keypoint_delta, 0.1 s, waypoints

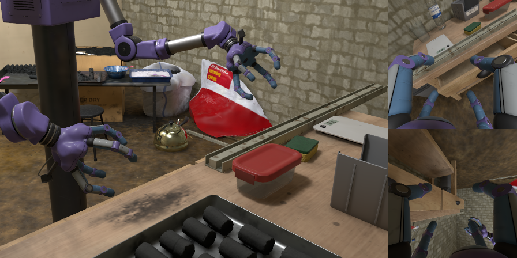R -198 506 992, 76 57 32, 9 -57 81, 135, tips 0 -77 179, 77 0 179, 0 77 179, -77 0 179. L 252 351 1373, 50 47 -73, -67 -33 -67, 122, tips 0 71 179, 70 0 179, 0 -70 179, -70 0 179. Camera 1297, 1 37 93, 100 -4 0

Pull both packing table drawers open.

R509497526504484455518511480t500499500i501500500m500501500r499500500 L507503493513501505486517508t500499499i500500500m500500500r500500500
